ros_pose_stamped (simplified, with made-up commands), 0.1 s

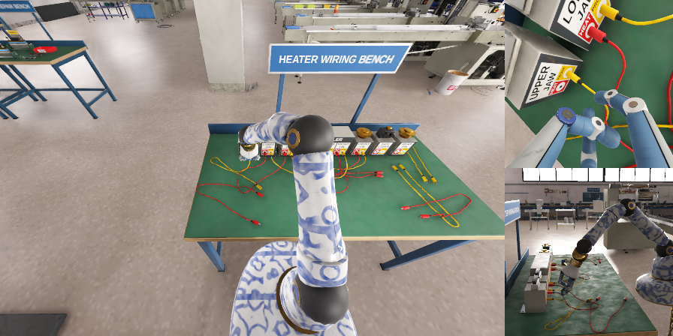R 653 165 81, 45 -1 -89, -89 -2 -45, 26, tips 0 28 103, 15 9 147, -15 9 146. Base. Head 0 49. Camera 18 152 711, 66 0 -75, 0 -100 0
pose: {position: {x: 0.6535, y: 0.1647, z: 0.0814}, orientation: {x: -0.694, y: 0.682, z: -0.171, w: 0.158}}
gripper: {position: 0.0258}
thumb: {thumb_x: 0.0000, thumb_y: 0.0281, thumb_z: 0.1025}
index: {index_x: 0.0151, index_y: 0.0085, index_z: 0.1467}
middle: {middle_x: -0.0151, middle_y: 0.0086, middle_z: 0.1463}
base: {forward: 0.0000, left: 0.0000, turn_left: 0.000}
head: {pan: 0.000, tilt: 0.851}

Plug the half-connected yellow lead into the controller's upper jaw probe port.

pose: {position: {x: 0.6535, y: 0.1644, z: 0.0814}, orientation: {x: -0.694, y: 0.682, z: -0.171, w: 0.158}}
gripper: {position: 0.0253}
thumb: {thumb_x: 0.0000, thumb_y: 0.0280, thumb_z: 0.1029}
index: {index_x: 0.0149, index_y: 0.0085, index_z: 0.1461}
middle: {middle_x: -0.0149, middle_y: 0.0087, middle_z: 0.1463}
base: {forward: -0.0009, left: -0.0206, turn_left: 0.002}
